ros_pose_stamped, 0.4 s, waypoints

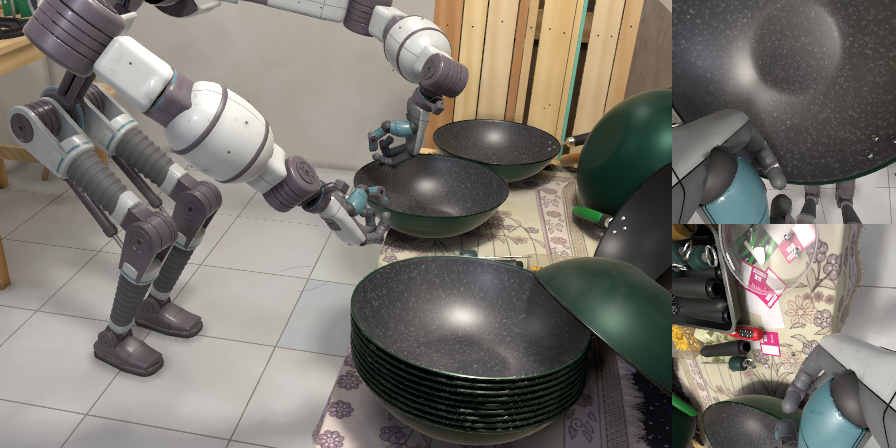R 802 -152 697, 37 93 2, 17 -5 -98, 1, tips 24 43 133, 27 73 135, 9 54 93. L 666 95 705, -84 -38 -40, -20 -46 86, 0, tips 24 -44 133, 27 -73 136, 9 -54 93. Base. Camera 1251 -1411 1347, -36 81 -46, 91 42 2
right_pose: {position: {x: 0.8015, y: -0.1524, z: 0.6972}, orientation: {x: -0.697, y: 0.070, z: -0.194, w: 0.687}}
right_gripper: {position: 0.0008}
right_thumb: {thumb_x: 0.0243, thumb_y: 0.0427, thumb_z: 0.1334}
right_index: {index_x: 0.0267, index_y: 0.0735, index_z: 0.1353}
right_middle: {middle_x: 0.0086, middle_y: 0.0543, middle_z: 0.0926}
left_pose: {position: {x: 0.6662, y: 0.0946, z: 0.7054}, orientation: {x: 0.769, y: -0.327, z: -0.372, w: 0.404}}
left_gripper: {position: 0.0000}
left_thumb: {thumb_x: 0.0240, thumb_y: -0.0436, thumb_z: 0.1331}
left_index: {index_x: 0.0269, index_y: -0.0729, index_z: 0.1356}
left_middle: {middle_x: 0.0089, middle_y: -0.0541, middle_z: 0.0928}
base: {forward: 0.0000, left: 0.0000, turn_left: 0.000}

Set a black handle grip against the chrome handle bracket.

right_pose: {position: {x: 0.8644, y: -0.1487, z: 0.7040}, orientation: {x: -0.789, y: -0.048, z: -0.275, w: 0.547}}
right_gripper: {position: 0.0005}
right_thumb: {thumb_x: 0.0245, thumb_y: 0.0428, thumb_z: 0.1334}
right_index: {index_x: 0.0263, index_y: 0.0734, index_z: 0.1352}
right_middle: {middle_x: 0.0086, middle_y: 0.0539, middle_z: 0.0923}
left_pose: {position: {x: 0.6664, y: 0.0946, z: 0.7051}, orientation: {x: 0.769, y: -0.327, z: -0.371, w: 0.404}}
left_gripper: {position: 0.0003}
left_thumb: {thumb_x: 0.0241, thumb_y: -0.0438, thumb_z: 0.1332}
left_middle: {middle_x: 0.0089, middle_y: -0.0549, middle_z: 0.0926}
base: {forward: 0.0000, left: -0.0001, turn_left: 0.000}
